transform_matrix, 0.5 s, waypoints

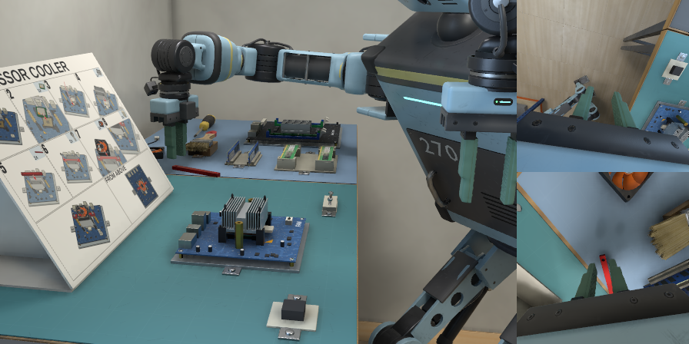R 521 -424 41, 1 0 -100, -84 -54 -1, 23. L 400 313 148, 0 0 -100, 81 -59 0, 34. Base. Camera 912 748 348, -43 -86 -28, -89 45 1
right matrix: 0.545 -0.838 0.006 0.521 -0.838 -0.545 0.004 -0.424 0.000 -0.008 -1.000 0.041; gripper: 0.023
left matrix: 0.588 0.809 -0.005 0.400 0.809 -0.588 0.001 0.313 -0.002 -0.004 -1.000 0.148; gripper: 0.034
base: 0.000 0.000 0.000

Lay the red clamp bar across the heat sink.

right matrix: 0.545 -0.839 0.006 0.519 -0.839 -0.545 0.005 -0.423 -0.001 -0.007 -1.000 0.013
